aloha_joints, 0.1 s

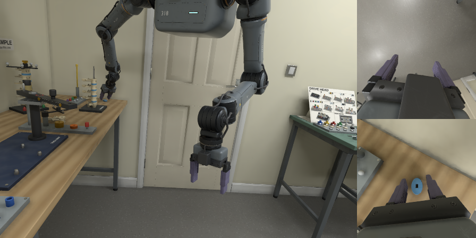R joints -9 67 -123 51 20 -22 35, -185 -805 847, -10 -56 -82, -98 18 0, 50. L joints -26 7 0 106 -1 -80 1, 272 301 841, 0 11 -99, -5 -99 -11, 94. Torso joints 615. Base. Camera 821 511 1213, -81 -51 -29, -56 82 11
[-0.451, 0.118, 0.008, 1.851, -0.022, -1.399, 0.014, 1.00, -0.149, 1.171, -2.154, 0.888, 0.350, -0.380, 0.609, 0.53, 0.615, 0.000, 0.000, 0.000]

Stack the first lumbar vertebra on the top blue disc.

[-0.451, 0.118, 0.007, 1.851, -0.021, -1.399, 0.015, 1.00, -0.159, 1.143, -2.144, 0.848, 0.335, -0.370, 0.623, 0.53, 0.615, 0.000, 0.000, 0.000]
